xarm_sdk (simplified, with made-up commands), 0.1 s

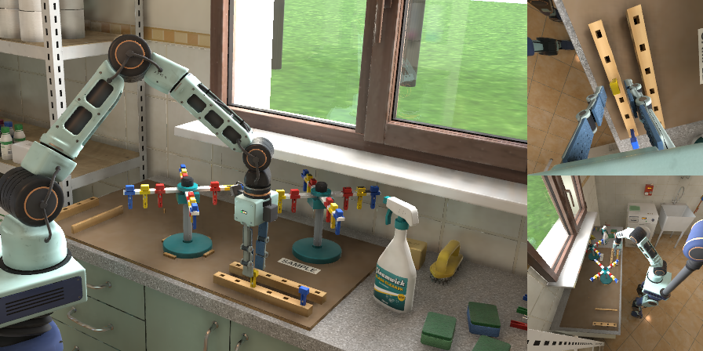R 487 -186 994, 0 1 -100, 96 28 0, 36. Base. Camera -347 -1251 1695, 59 74 -33, 79 -61 4
arm.set_servo_cartesian([487.3, -186.0, 993.6, 179.8, -0.4, 106.0])
arm.set_gripper_position(222)
base.move(0.0, 0.0, 0.0)

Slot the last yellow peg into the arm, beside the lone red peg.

arm.set_servo_cartesian([487.3, -186.0, 985.6, 179.7, -0.3, 106.0])
